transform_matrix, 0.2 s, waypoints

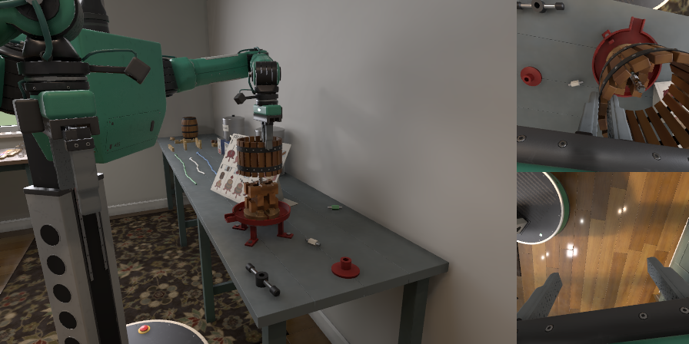R 362 -451 387, -1 0 -100, 81 -58 -1, 110. L 455 198 323, 0 -1 -100, -58 81 -1, 12. Base. Camera 683 -772 512, -25 93 -27, 97 25 -3
right matrix: 0.580 0.814 -0.005 0.362 0.814 -0.580 0.003 -0.451 -0.001 -0.006 -1.000 0.387; gripper: 0.110
left matrix: -0.812 -0.584 0.004 0.455 -0.584 0.812 -0.013 0.198 0.005 -0.013 -1.000 0.323; gripper: 0.012
base: 0.000 0.000 0.000

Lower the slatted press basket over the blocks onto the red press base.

right matrix: 0.581 0.814 0.007 0.362 0.814 -0.581 0.013 -0.452 0.015 -0.001 -1.000 0.387
left matrix: -0.812 -0.583 0.003 0.452 -0.583 0.812 -0.013 0.198 0.005 -0.012 -1.000 0.302; gripper: 0.000
base: 0.001 -0.001 0.000
